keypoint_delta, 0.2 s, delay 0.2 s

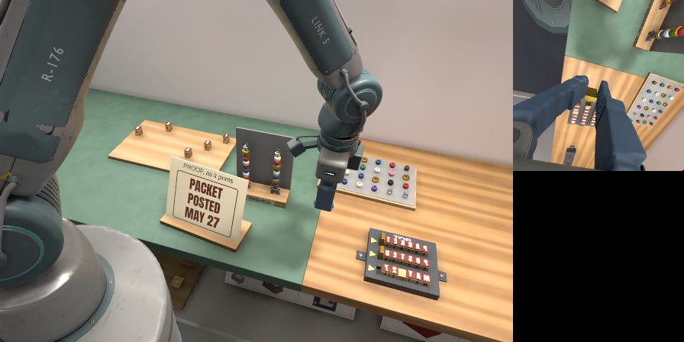R 147 504 520, 2 99 11, 31 -11 95, 18. Base. Camera 686, 1 65 76, 100 -2 0

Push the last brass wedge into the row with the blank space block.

R586569457507500508504499499 B500500500
